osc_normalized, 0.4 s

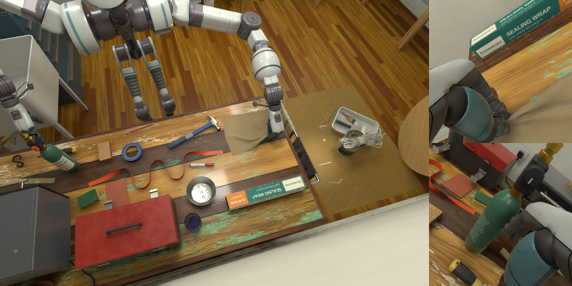R 430 -544 200, 0 0 -100, 100 0 0, 119, tips 21 -14 152, 30 130 154, 6 130 155. L 786 573 41, 2 0 -100, -100 0 -2, 0, tips 21 -47 154, 30 -63 155, 8 -60 153. Base. Camera 1247 45 1192, -41 16 -90, 36 93 0

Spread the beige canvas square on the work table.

[0.000, 0.000, 0.000, 0.000, 0.000, 0.000, -1.00, 0.000, 0.000, 0.000, 0.000, 0.000, 0.000, 0.000, 0.000, 0.000, 0.222, 0.095, -0.041, 0.000, 0.000, 0.000, 1.00, 0.000, 0.000, 0.000, 0.000, 0.000, 0.000, 0.000, 0.000, 0.000, 0.000, 0.000, 0.000]
